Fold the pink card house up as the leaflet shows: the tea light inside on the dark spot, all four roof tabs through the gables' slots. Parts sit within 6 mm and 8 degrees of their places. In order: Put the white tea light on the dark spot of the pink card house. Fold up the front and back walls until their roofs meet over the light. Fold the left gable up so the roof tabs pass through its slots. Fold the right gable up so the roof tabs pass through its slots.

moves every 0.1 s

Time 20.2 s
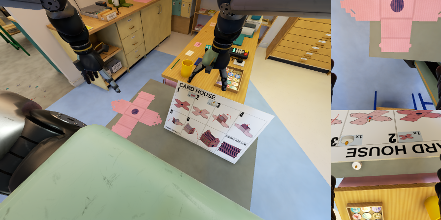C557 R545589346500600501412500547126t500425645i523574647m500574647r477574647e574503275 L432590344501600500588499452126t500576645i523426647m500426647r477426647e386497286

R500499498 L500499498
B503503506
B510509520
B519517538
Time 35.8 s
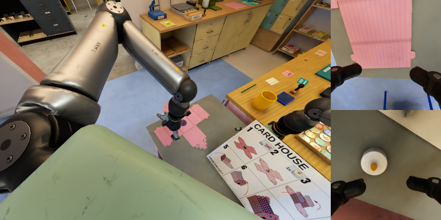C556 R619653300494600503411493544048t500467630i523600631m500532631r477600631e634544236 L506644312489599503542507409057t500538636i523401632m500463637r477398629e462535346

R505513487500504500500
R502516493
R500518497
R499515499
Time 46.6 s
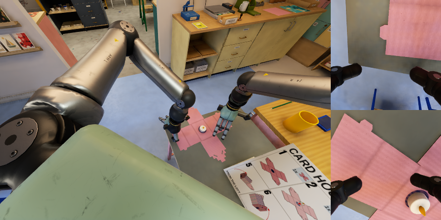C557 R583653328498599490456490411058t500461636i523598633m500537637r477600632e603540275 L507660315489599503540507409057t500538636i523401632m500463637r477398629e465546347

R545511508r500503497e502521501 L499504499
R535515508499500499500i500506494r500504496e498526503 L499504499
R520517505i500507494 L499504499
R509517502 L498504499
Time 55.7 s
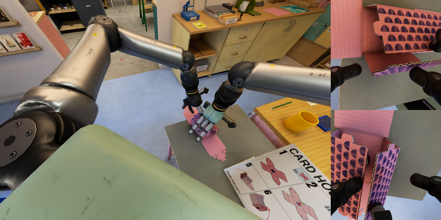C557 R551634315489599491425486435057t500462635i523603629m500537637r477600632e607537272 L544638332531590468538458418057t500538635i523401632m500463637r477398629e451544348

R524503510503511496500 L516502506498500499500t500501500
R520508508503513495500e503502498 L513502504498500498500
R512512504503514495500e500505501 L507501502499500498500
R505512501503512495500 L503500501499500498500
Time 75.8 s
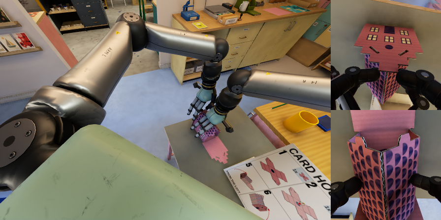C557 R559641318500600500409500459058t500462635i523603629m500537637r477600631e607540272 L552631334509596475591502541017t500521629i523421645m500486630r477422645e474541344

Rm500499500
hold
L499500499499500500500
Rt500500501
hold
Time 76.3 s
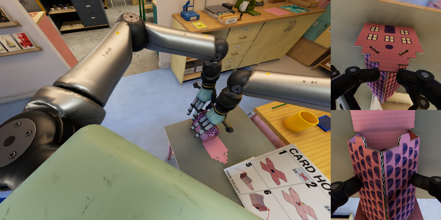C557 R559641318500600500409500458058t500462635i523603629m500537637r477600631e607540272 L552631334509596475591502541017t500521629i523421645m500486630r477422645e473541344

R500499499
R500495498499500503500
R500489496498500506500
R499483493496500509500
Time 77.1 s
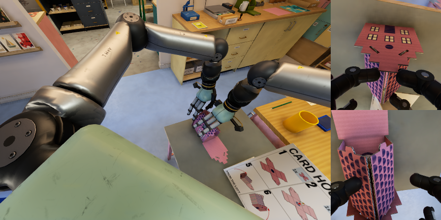C557 R556629312478597491412476459058t500461636i523603629m500537637r477600631e616538263 L552631334509596475591502541017t500521629i523421645m500486630r477422645e473541344

R492489488495500511500
R494497492496500508500
R497502496498500505500
R498504498499500503500
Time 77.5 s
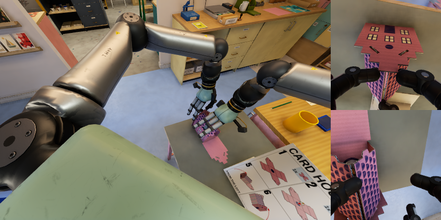C557 R554627309466593486415464461058t500461636i523603629m500537637r477600631e619541260 L552631334509596474591502541017t500521629i523421645m500486630r477422645e473541344

R499504499
R499503499t500500499
R499502499
hold
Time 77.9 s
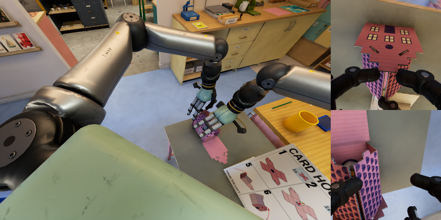C557 R554629309465593486416462461058t500462635i523603629m500537637r477600631e620542260 L552631334509596475591502541017t500521629i523421645m500486630r477422645e473541344

Rt500499500
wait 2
L501499497
Rt500498501 L501499495
L501500495499500499500
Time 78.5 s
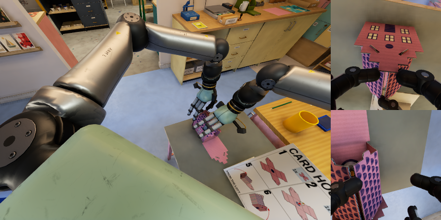C557 R553629309465593486416462461058t500462635i523603629m500537637r477600631e620542260 L552630333509596475591502541017t500521629i523421645m500486630r477422645e474541344

L501500495
L501500496
L501500496
hold
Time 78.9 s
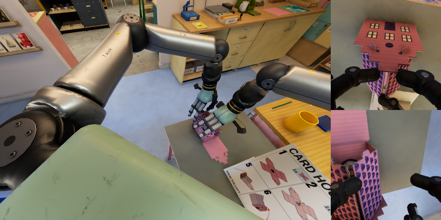C557 R554629308465593486416463461058t500461636i523603629m500537637r477600631e620542260 L553630332510596474591502541017t500521629i523421645m500486630r477422645e474541344

hold
hold
R499497499t500497503m500502503
R500495498t500496503 L499499499
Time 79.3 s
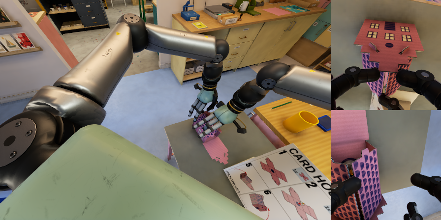C557 R553628308465593486416463461061t500460637i523603629m500538638r477600631e620542260 L553630332510596474591502541017t500521629i523421645m500486630r477422645e474541344

R503494493500500498500t500498503e500492498 L498498499
R508495487499500496500t500500501 L497498500
R515499476498500492500 L496498502
R522505466498499488500e505486490 L494498504
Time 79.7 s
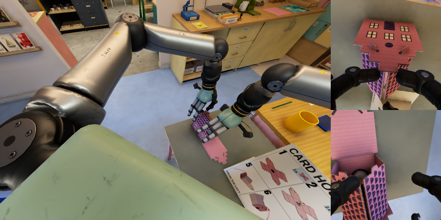C557 R559627301474595484413470462063t500459639i523603629m500539640r477600631e621538257 L552630333510596474591502541017t500521629i523421645m500486630r477422645e473541344

R524514461498499485500e502484493 L493498505
R523522463498500485500e500494498 L493499504
R520532466497500485500e497506506 L494500504
R516539470497499485500e493515514 L495500504
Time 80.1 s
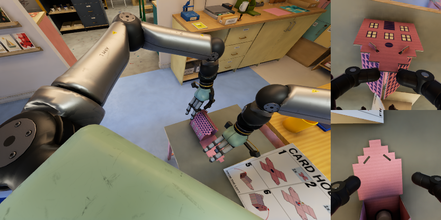C557 R568637287493598481409486462063t500459639i523603629m500539640r477600631e622536256 L550630335510596474591502541017t500521629i523421645m500486630r477422645e470541345

R512540476498499487500e490520517 L496500502
R509539482499499491500e492522514 L497500501
R505534489499500495500
R502529493
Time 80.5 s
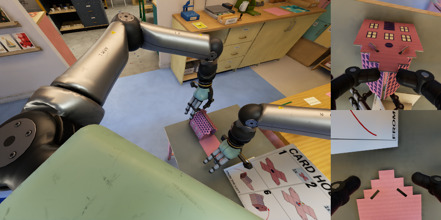C557 R573656279507597478408498462062t500459639i523603629m500539640r477600631e619545261 L549630336510596474591502541017t500521629i523421645m500486630r477422645e470541345

R501516496
hold
R499500499
hold
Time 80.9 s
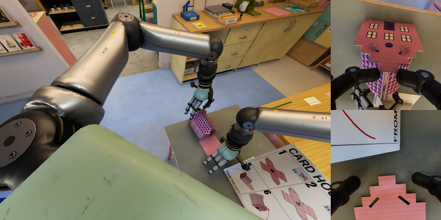C557 R573659279507597478408498462062t500459639i523603629m500539640r477600631e619548262 L549630336510596474591502541017t500521629i523421645m500486630r477422645e470541345

hold
hold
R499499500
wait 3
R499500499t500504494m500496495r500502498
R498502499t500507491m500493491
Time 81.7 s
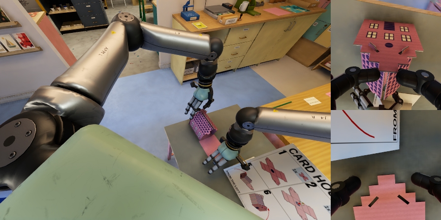C557 R573659279507597478408498462058t500461637i523603629m500537638r477600632e619548262 L549630336510596474591502541017t500521629i523421645m500486630r477422645e470541345

R498504499t500510491m500490491
R499505499t500509494m500490495r500503497
R500506499t500507497m500496498
R500506500m500497500
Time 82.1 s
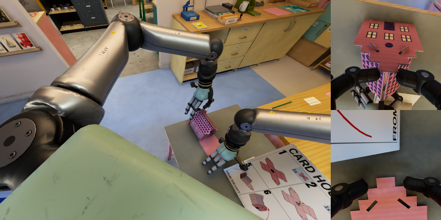C557 R573662279507597478408498462039t500471628i523603629m500528631r477599632e618550262 L549630336510596474591502541017t500521629i523421645m500486630r477422645e470541345

R499506500t500502501
R499505499t500496506i500498502m500491497r500502498
R499504499t500492504i500500499m500498500r500504497
R500504499t500497500
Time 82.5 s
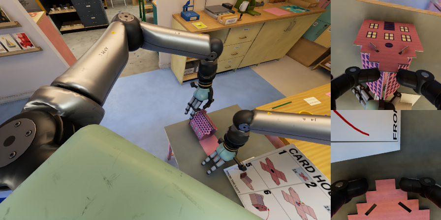C557 R572664279507597478408498462035t500470631i523602630m500523630r477599632e618551263 L549630336510596474591502541017t500521629i523421645m500486630r477422645e470541345

Rt500502498
Rt500504499i500502498r500500499 L500500499
Ri500502498r500501499
R499501499t500503501
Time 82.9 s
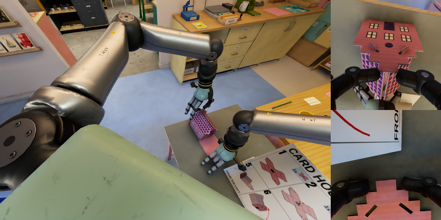C557 R573664279507597479408498462035t500473628i523599633m500525630r477603628e618552263 L549631336510596474591502541017t500521629i523421645m500486630r477422645e470541345

Ri500504497m500498500
R499500499t500504501m500495500r500499501
R498499499t500507500m500491500
Rt500510500m500489500
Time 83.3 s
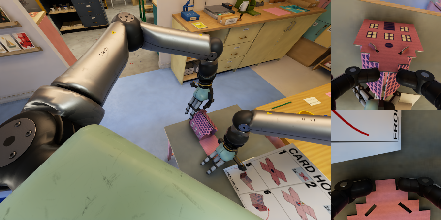C557 R573664279507597479408498462028t500476629i523602630m500521631r477603628e618552263 L549630336510596474591502541017t500521629i523421645m500486630r477422645e470541345

Rt500510500m500495500
Rt500508500m500495500
Rt500496499m500498498r500499501
Rt500497498i500497503m500493496r500495504
Rt500498498i500494505m500492496r500494505 Lm500507497
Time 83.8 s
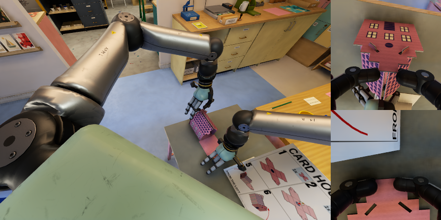C557 R572664279507597479408498462018t500480629i523602629m500515630r477602629e618552263 L549631335510596474591502541017t500521629i523421645m500486630r477422645e470541345

R500500499t500502498m500492497r500494505
Ri500494505m500494498r500494505
R500496499501500500500t500505498i500494505r500494505
R501491499503500500500i500494505r500494505
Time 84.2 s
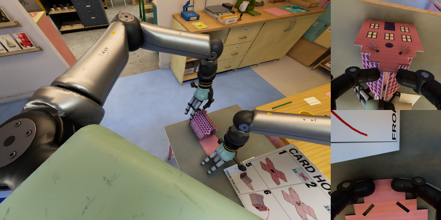C557 R572664279506597478408497462018t500478629i523596634m500514630r477600631e618552262 L549631335510596474591502541017t500521629i523421645m500486630r477422645e470541345

R500483500504500501500i500493505m500494498r500494505
R498476502506500502500r500493505
R497472505507500502500t500503499i500498501m500495498r500493505
R496468509508500503500i500501499m500496498r500496503e509479485
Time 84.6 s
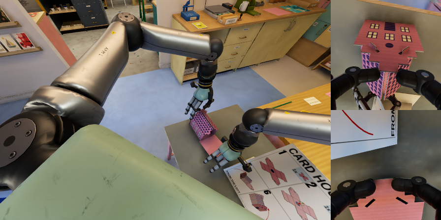C557 R572654280504599487408498462018t500479629i523589640m500514631r477591638e622546257 L549631336510596474591502541017t500521629i523421645m500486631r477422645e470541345

R494466513510500504500r500498501e509478483
R492467517513500506500r500501499e511482478
R490471521513500506500r500503498
R489473525510500504500t500502499r500501499
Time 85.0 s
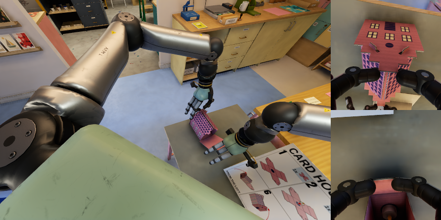C557 R569640288496600505408498461018t500479629i523591639m500514631r477590639e627537249 L549630336510596474591502541017t500521629i523421645m500486631r477422645e470541345

R487477527508500503500
R487481528507500503500r500501499
R488486528506500503500r500500499
R488490525506500503500
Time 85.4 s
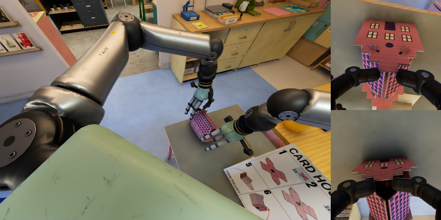C557 R564631301492598515408498461018t500479629i523591638m500514631r477591638e625534250 L549630336510596474591502541017t500521629i523421645m500486631r477422645e470541345

R491494517505500502500
hold
R499499501
hold
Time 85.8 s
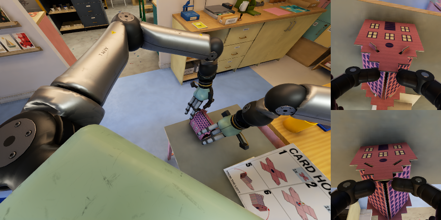C557 R561630305490598520408498461018t500479629i523591638m500514631r477590638e624534251 L549630335510596474591502541017t500521629i523421645m500486631r477422645e470541345

hold
R498500502503500501500
R497499505507500503500
R497500505508500503500
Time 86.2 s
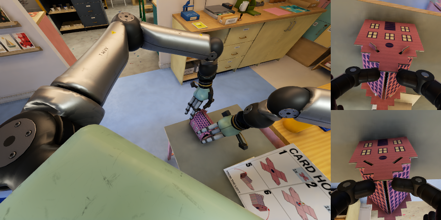C557 R561630307487596526408498461018t500479629i523591638m500514631r477590638e626535250 L549630335510596474591502541017t500521629i523421645m500486631r477422645e470541345

R497500504507500503500e507506491
R497500503506500503500e505503492
R498500502504500502500
R498500502
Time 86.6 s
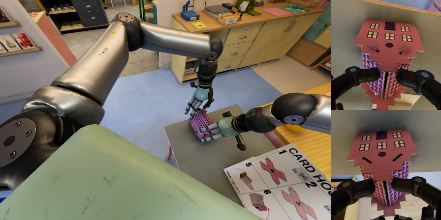C557 R560630309484593532408498461018t500479628i523591638m500514630r477590638e628537246 L549630336510596474591502541017t500521629i523421645m500486631r477422645e470541346

R498500503501500500500m500496498r500499501
Rt500503500i500499500m500495498
Rt500503499i500498501m500495498r500498502
Rt500503499i500496502m500496499r500496503
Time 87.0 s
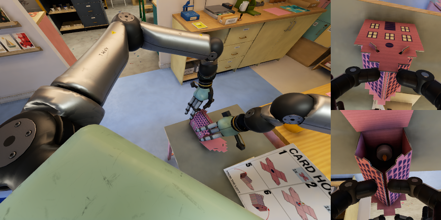C557 R560630309484593533408498461010t500481628i523589639m500509628r477589639e628537246 L549630335510596474591502541017t500521629i523421645m500486631r477422645e470541345

Rt500503501i500513490m500502502r500513491
hold
Rt500502500i500511492m500501500r500511492
R501499495t500502501i500505496m500502501r500505495 Lt500497499m500504498
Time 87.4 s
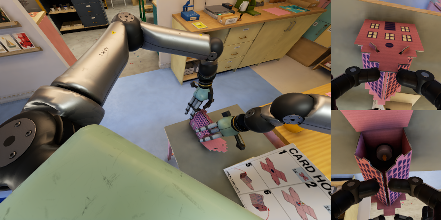C557 R560630309484593533408498461009t500484629i523601631m500510630r477601631e628537246 L549630335510596474591502541017t500521629i523421645m500486631r477422645e470541345

R506499481497499499500t500503500i500502498r500502498 Lt500499500m500501500
R511500467495499498500 Lt500501500m500499500
R515505458495500498500 L499498500
R517512456496500498500 L498498501t500502500m500498500
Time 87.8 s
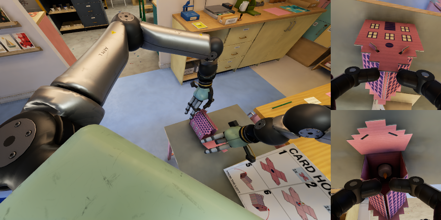C557 R566632295486595527408498460008t500486629i523602629m500511631r477603629e632537239 L549630336510596474591502541018t500522629i523421645m500485631r477422645e470541345

R517520459496500498500 L497499505t500503500i500492496m500495500r500492496
R514525466496500498500e510513478 L496502507t500501500i500486492r500486493
R509526475e507514484 L496508507t500499500i500486492r500486492
R504524486e504516492 L496513505i500488492r500487491
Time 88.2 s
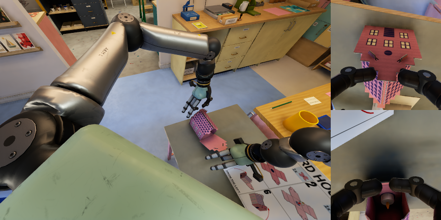C557 R571643282488597523408498460007t500486629i523602629m500511631r477603629e636543229 L548633339510596474591502541024t500523629i523409638m500481631r477410638e469542346

R499521498e500514504 L497515501i500490492r500488491
R495515508e496509515 L499514498t500499500i500492493
R492502515500500500500 L500508497i500493494r500493495
R490490519 L500503496
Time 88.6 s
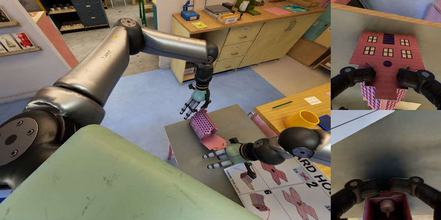C557 R569646286488597523408498460007t500486629i523602629m500511631r477603629e635546233 L548637338510596474591502541023t500522629i523399631m500481631r477398630e469544346

R489483524
R488482525
R488483526 L499499499
R489487523
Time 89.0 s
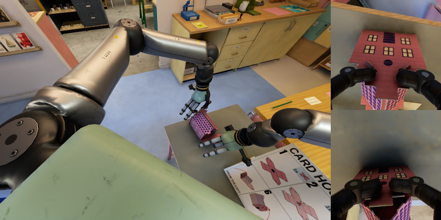C557 R565639297488597523408498460007t500486629i523602629m500511631r477603629e631542242 L548637338510596474591502541023t500521629i523398630m500481631r477398629e470545346

R490490521
R491492518
R493494513
R495496509e493495510
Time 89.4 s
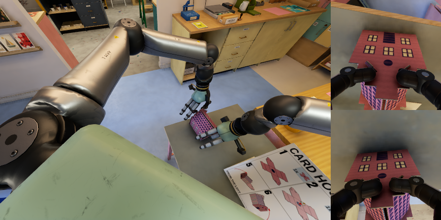C557 R561636304488597523408498460007t500486629i523602629m500511631r477603629e627539249 L548637338510596474591502541023t500521629i523398630m500481631r477398630e470545346

hold
hold
R499500499
hold
R499499500
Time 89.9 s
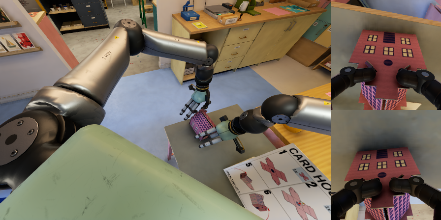C557 R561637305488597523408498460007t500486629i523602629m500511631r477603629e626539250 L548638338510596474591502541023t500521629i523398630m500481631r477398630e470545346

R498498502
R498498503
R498499503
R498499503
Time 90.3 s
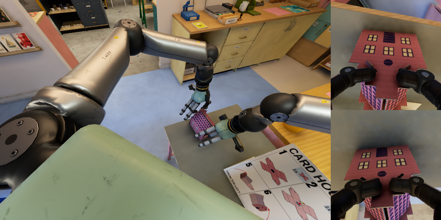C557 R561637306488597523408498460007t500486629i523602629m500511631r477603629e625539251 L548638338510596474591502541023t500521629i523398630m500481631r477398630e470545346

R498498502
R498498503
R498499503
R498499503
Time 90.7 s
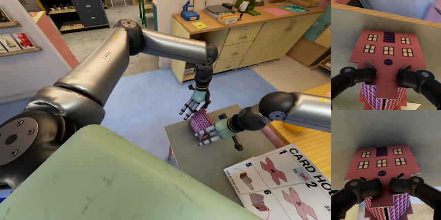C557 R560636307488597523408498460007t500487629i523602629m500511631r477603629e625539252 L548638338510596474591502542023t500521629i523398630m500481631r477398630e470545346

R497498504t500500501m500501500
R499499499 L499499499500500500500
hold
Lt500499501
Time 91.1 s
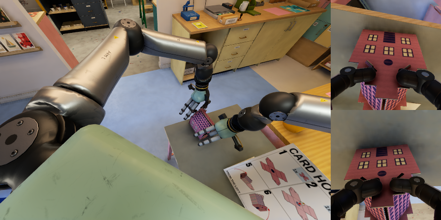C557 R560636307488596523408498460008t500487629i523602629m500512631r477603629e625539252 L547638339510596474591502542023t500521629i523398630m500481631r477398630e469545346

hold
hold
hold
R500499498 L498495501t500498500m500502500
R501499496 L498490503
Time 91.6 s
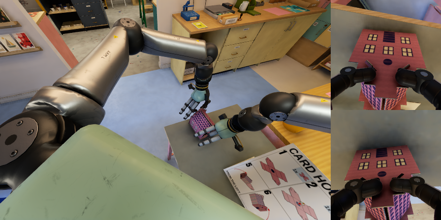C557 R560636307488597523408498460008t500487629i523602629m500512631r477603629e625539252 L547637339510596474591502542022t500520629i523398630m500481631r477398630e469544346

R501499495 L499481503t500498499i500501501m500504499
L500475499t500496498i500506505m500507497r500504503
R500499498 L504479490r500508506
Rt500500499 L508488482t500501500i500498499m500501500r500499499
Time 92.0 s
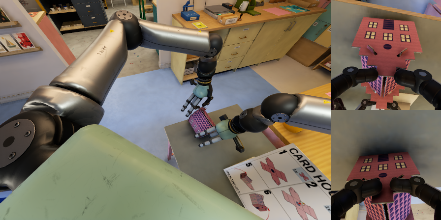C557 R561636306488597523408498460008t500486629i523602629m500512631r477603629e626539251 L549628337510596474591502542017t500519629i523402633m500484630r477403634e469540345

L511498476t500499499i500498498m500504499r500498498
L511507474t500497498i500504503m500506497r500503503
L510515477m500505498r500506505
L507517483t500496498i500506505m500504498
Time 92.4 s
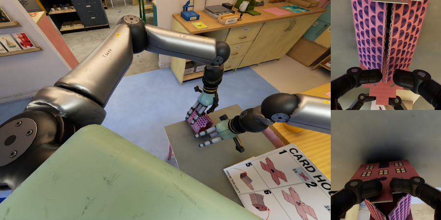C557 R561636306488597523408498460008t500487629i523602629m500512631r477603629e626539251 L553632327510596474591502542010t500517628i523405635m500489628r477404635e473542345

L503513490t500499501i500494495m500497502r500494495
L500505496r500493494
Lr500493494
L499499499
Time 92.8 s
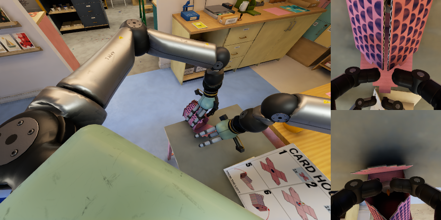C557 R561636306488597523408498460008t500487629i523602629m500512631r477603629e626539251 L554634326510596474591502542013t500516629i523398630m500486630r477398630e475545344

L499503498
L499508498
R499500499 L499509499
L499506500
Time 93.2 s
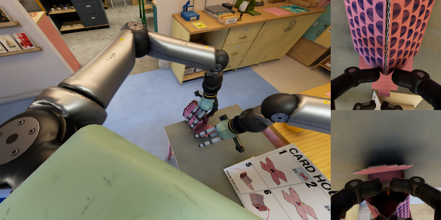C557 R561636306488597523408498460008t500487629i523602629m500512631r477603629e626539251 L554637326510596474591502542013t500516628i523398629m500485629r477398629e475546345

Lm500500501
Lt500500501m500500502
R499499500
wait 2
L499501499m500501503
L499497499t500500502
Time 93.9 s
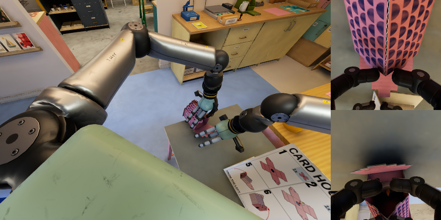C557 R561636306488597523408498460008t500487629i523602629m500512631r477603629e626539251 L554637326510596474591502542013t500516629i523398629m500485630r477398629e475546345

L496490503
L492483510t500500501
L487478519t500500499m500500499
L483478528e487480501
